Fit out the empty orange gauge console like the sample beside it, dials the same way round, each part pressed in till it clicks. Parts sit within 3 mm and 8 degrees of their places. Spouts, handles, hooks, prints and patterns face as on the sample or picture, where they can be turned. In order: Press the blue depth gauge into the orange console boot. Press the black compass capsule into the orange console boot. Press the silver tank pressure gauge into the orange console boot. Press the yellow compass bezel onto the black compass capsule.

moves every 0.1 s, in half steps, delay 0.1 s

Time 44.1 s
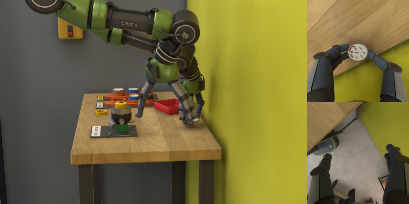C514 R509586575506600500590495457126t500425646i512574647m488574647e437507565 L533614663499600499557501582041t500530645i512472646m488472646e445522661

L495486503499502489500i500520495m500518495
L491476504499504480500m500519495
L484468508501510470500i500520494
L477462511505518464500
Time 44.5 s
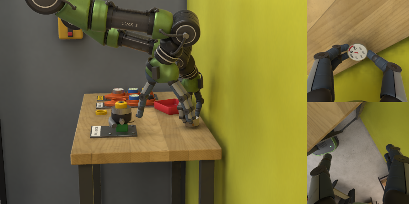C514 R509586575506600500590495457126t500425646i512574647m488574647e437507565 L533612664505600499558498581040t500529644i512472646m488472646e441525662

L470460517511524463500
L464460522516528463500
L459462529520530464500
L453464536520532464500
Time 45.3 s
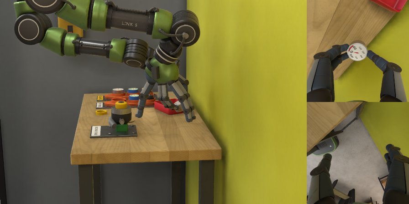C514 R509586575506600500590495457126t500425646i512574647m488574647e437506565 L521601675543590508572460557040t500529644i512472646m488472646e403537668

L412488571527536473500
L410494571526538481500
L418502560522536490500
L430504548519534498500
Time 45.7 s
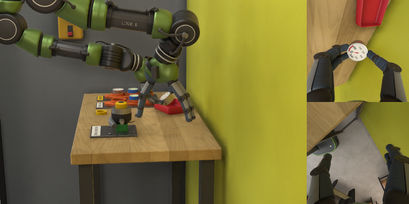C514 R508586575506600500590495457126t500425646i512574647m488574647e437506565 L509599687558581511574443536040t500529644i512472646m488472646e383537669

L440502540516532501500
L441498540517534507500
L435498545518536514500
L431498551519538522500
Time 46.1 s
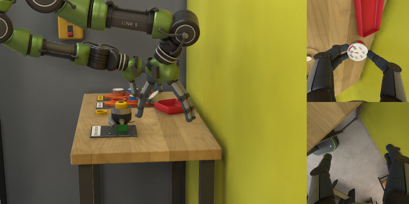C514 R509586575506600500590495457126t500425646i512574647m488574647e438506565 L499599693559580508579441516040t500529644i512472646m488472646e374536664

L429496555518536527500
L431492560518536532500
L433488564518534533500
L438482570519534535500
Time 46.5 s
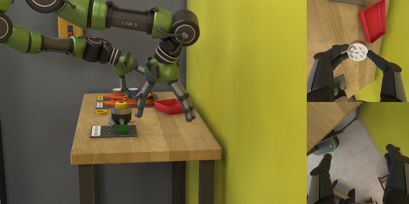C514 R508586575506600500590495457126t500425646i512574647m488574647e438506565 L489598702548587505587452493040t500529644i512472646m488472646e374535658

L438478574520532537500
L440476583518532538500
L441478589517532539500
L442490600514532538500
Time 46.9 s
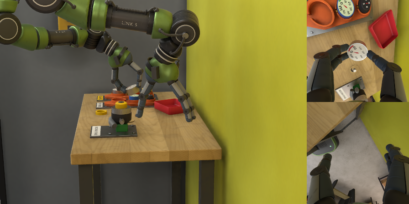C514 R509586575506600500590495457126t500425646i512574647m488574647e438506565 L479596714532595508592471473040t500529644i512472646m488472646e380536657

L444506605509534538500
L450526602502534537500
L460542591493532537500
L471544568490528534500
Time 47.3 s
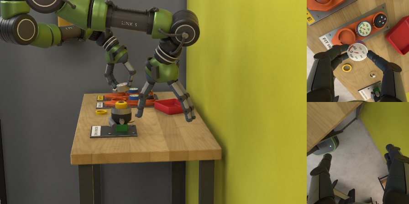C514 R508586575506600500590495457126t500425646i512574647m488574647e437506565 L470598730513599508589491455040t500529644i512472646m488472646e390538665

L483536542489522528500
L492522520493514517500
L495510504495508509500
L497502499
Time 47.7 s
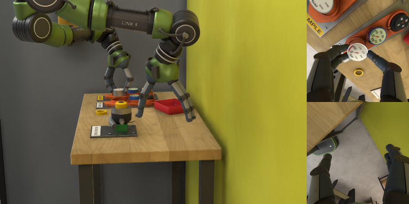C514 R509586575506600500590495457126t500425646i512574647m488574647e437506565 L467604737500600501584501445040t500529644i512472646m488472646e400537677

hold
hold
hold
hold
hold
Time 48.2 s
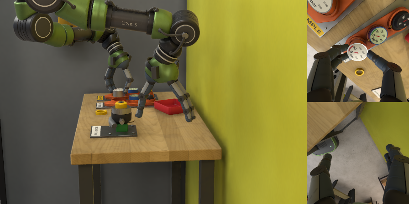C514 R508586575506600500590495457126t500425646i512574647m488574647e437506565 L467604737499600501583501444040t500529644i512472646m488472646e401537678

hold
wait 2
L495506498504502503500
L495516498504504505500
L494524496
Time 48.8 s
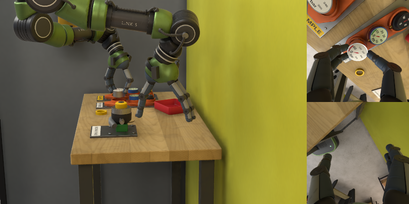C514 R509586575506600500590495457126t500425646i512574647m488574647e437506565 L467605737498600502583502444040t500529644i512472646m488472646e401537678

L496528497
L496528497
L497530499
L497530499
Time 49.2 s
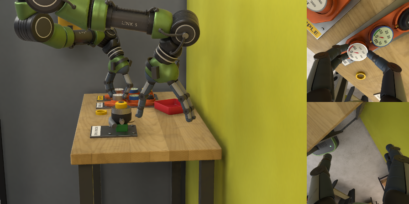C514 R509586575506600500590495457126t500425646i512574647m488574647e437506565 L466609737497600503582504443040t500529644i512472646m488472646e401537679

L496530497
L497530499
L497528499
L497516499
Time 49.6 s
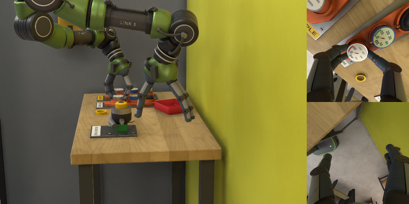C514 R508586574506600500590494457126t500425646i512574647m488574647e438506565 L467610737497600504582504443040t500528644i512472646m488472646e402537679

L497504499
L497496499
L497490499
hold
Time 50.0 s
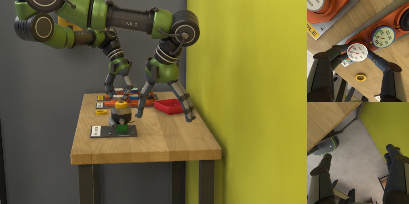C514 R509586575506600500590495457126t500425646i512574647m488574647e438506565 L467610737497600503582504443040t500528644i512471646m488472646e401537679

L497490499
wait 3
L497496499t500488497i500510498m500510498
L497498499t500499500i500501500m500501500
L497496499t500501500i500499500m500499500
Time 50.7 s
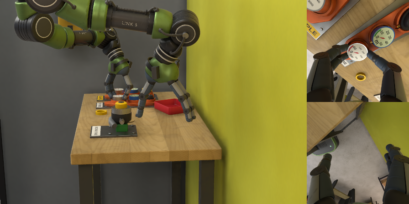C514 R509586575506600500590495457126t500425646i512574647m488574647e437506565 L466610737497600503582504443040t500529644i512471646m488472647e401537679

L496492497t500502500i500497500m500497500
L494480492t500503500i500496500m500496500
L490466480500504500500t500505500i500495500m500494500
L477456453499512498500
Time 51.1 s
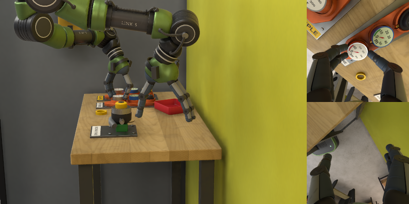C514 R508586575506600500590495457126t500425646i512574647m488574647e437506565 L466609737497600503582504443046t500532645i512468647m488469647e401537678

L464456422499522498500t500503501
L451472395496530497500
L445490382496532497500t500501501
L445510382496532497500
